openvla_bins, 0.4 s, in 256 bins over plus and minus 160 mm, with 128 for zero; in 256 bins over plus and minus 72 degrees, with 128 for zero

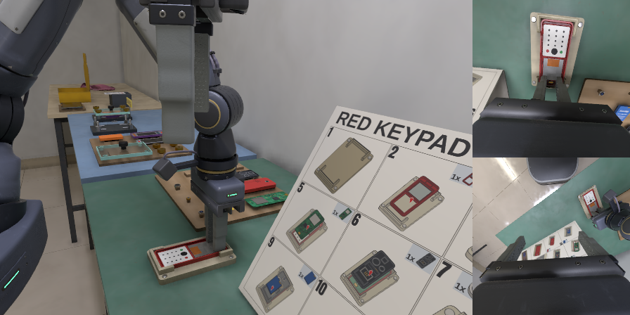R -38 -40 275, -3 95 31, 0 -31 95, 110. L -36 140 562, -3 95 31, -48 -29 83, 18. Base. Camera 336, 3 -95 -31

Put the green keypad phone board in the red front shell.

128 128 128 128 128 128 255 129 115 125 128 130 129 43 128 128 128
